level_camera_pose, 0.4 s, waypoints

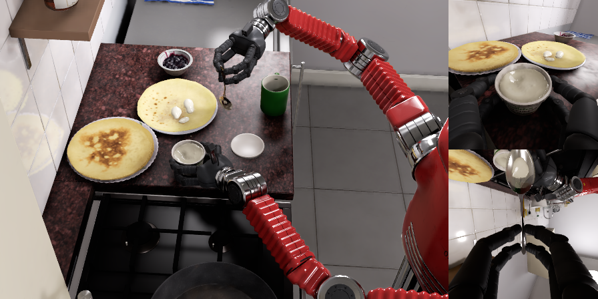R 15 924 1127, -52 20 -83, 85 -3 -53, 1, tips 19 -9 146, 18 8 147, -18 10 146, -18 -10 146. L -72 1136 1033, -59 36 72, 77 0 64, 81, tips 18 49 147, 18 -48 147, -18 -45 147, -18 45 147. Camera 2066, 1 73 69, 100 -1 0
R504731532448520417585497447001t500500500i500500500m500500500r500500500 L482784508441536572577500564081t500500500i500500500m500500500r500500500

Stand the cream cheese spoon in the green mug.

R523728549453521414587499451000t500516492i499476487m499477488r499523488 L484780505441536572577500564105t500512500i500488500m500484500r500515500
